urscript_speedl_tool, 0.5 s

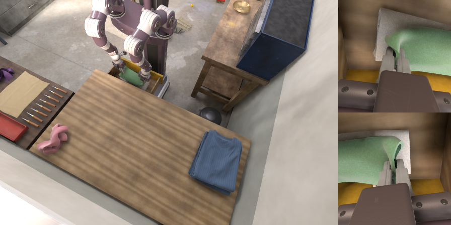R -321 1130 816, 16 99 -7, -89 17 43, 10. L -138 1135 724, -16 98 7, -89 -18 43, 8. Base. Camera 1884, 6 93 36, 100 -7 0

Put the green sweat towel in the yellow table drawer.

speedl(in_tool([-0.006, 0.012, 0.070, -0.09, -0.01, 0.01]), a=5) # right
rq_move(238) # right
speedl(in_tool([0.005, -0.013, 0.070, 0.10, 0.00, 0.00]), a=5) # left
rq_move(241) # left
set_base([0.000, 0.000, 0.000])
